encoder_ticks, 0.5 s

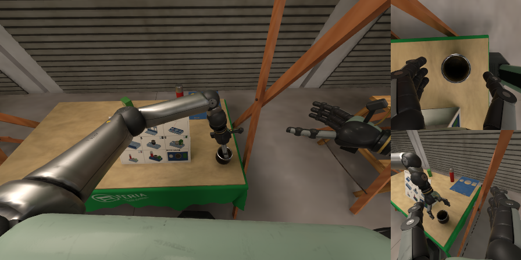R joints -35 49 68 138 -63 18 166, 427 -349 445, 74 57 -35, 61 -79 2, 126, tips 0 -75 145, 23 74 147, 0 74 147, -23 74 147. L joints 70 3 -81 79 -74 -14 155, 487 -151 162, -2 -34 -94, -100 6 -1, 112, tips 0 65 145, 23 -64 146, 0 -64 146, -23 -64 146. Torso joints 805. Base. Head 2 52. Camera 129 0 760, 61 2 -79, 3 -100 0
1647,2609,2821,3621,1335,2250,3940,126,0,-75,145,23,74,147,0,74,147,-23,74,147,2846,2084,1131,2948,1201,1889,3815,112,0,65,145,23,-64,146,0,-64,146,-23,-64,146,805,0,0,2048,2070,2640

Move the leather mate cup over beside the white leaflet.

1647,2609,2821,3621,1335,2250,3941,126,0,-75,145,23,74,147,0,74,147,-23,74,147,2793,2073,1094,2883,1270,1868,3741,112,0,65,144,23,-64,146,0,-64,146,-23,-64,146,805,0,0,2048,2069,2640
